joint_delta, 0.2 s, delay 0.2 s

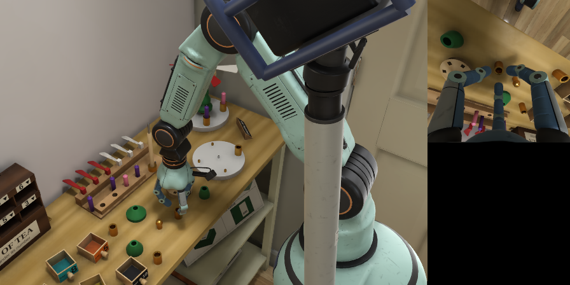R joints -5 27 126 -2 20 -79, 365 32 834, -1 0 -100, 8 100 0, 32, tips 0 -24 146, 21 12 146, -21 12 146. Torso joints 271. Base. Camera -197 725 1815, 41 -63 -65, -83 -55 1

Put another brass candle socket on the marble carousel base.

R500511499502489499499t500501500i499500500m500500500 B500500500
